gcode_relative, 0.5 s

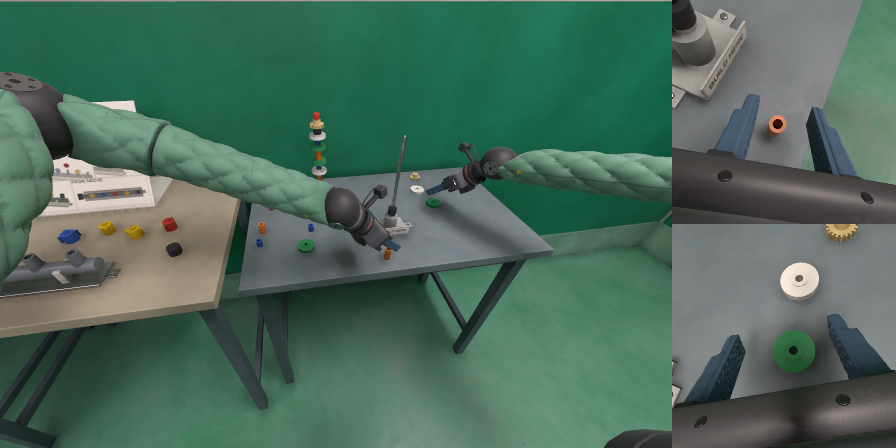R 831 -497 74, 63 33 -71, 46 -89 0, 76. L 615 -250 70, 16 -69 -71, -98 -22 0, 44. Camera 146 -21 545, 76 -13 -64, -18 -98 0

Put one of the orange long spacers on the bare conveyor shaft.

T1 G91 G1 X-0.9 Y-0.9 Z0.2
T2 G91 G1 X-0.1 Y-0.9 Z-12.6 A0.0 B0.0 C-0.1 S41.2
